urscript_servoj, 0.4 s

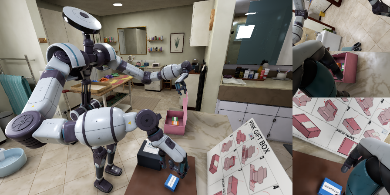R joints 58 53 -46 92 40 -68 46, 784 -409 90, -1 0 -100, 97 -24 -1, 36, tips 21 19 153, 22 97 154, 9 54 93. L joints 58 38 -21 79 93 -103 -114, 736 307 179, 38 -30 -87, 63 78 0, 17, tips 21 -32 153, 23 -84 155, 9 -54 93. Torso joints 538. Base. Camera 835 -812 585, -34 86 -38, 93 36 -3
servoj([1.0197, 0.9328, -0.8108, 1.6135, 0.6951, -1.1857, 0.7960]) # right
rq_move(177) # right
set_thumb([0.021, 0.019, 0.153]) # right
set_index([0.022, 0.097, 0.154]) # right
set_middle([0.009, 0.054, 0.093]) # right
servoj([1.0181, 0.6703, -0.3688, 1.3762, 1.6216, -1.7909, -1.9908]) # left
rq_move(219) # left
set_thumb([0.021, -0.032, 0.153]) # left
set_index([0.023, -0.084, 0.155]) # left
set_middle([0.009, -0.054, 0.093]) # left
set_torso([0.538])
set_base([0.000, 0.000, 0.0000])

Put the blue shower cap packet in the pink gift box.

servoj([1.0029, 0.9278, -0.8134, 1.6087, 0.6737, -1.1657, 0.8051]) # right
rq_move(176) # right
set_thumb([0.022, 0.019, 0.153]) # right
servoj([1.0189, 0.6696, -0.3695, 1.3743, 1.6214, -1.7913, -1.9913]) # left
rq_move(218) # left
set_thumb([0.022, -0.031, 0.153]) # left
set_index([0.023, -0.083, 0.155]) # left
set_base([0.000, 0.000, 0.0001])
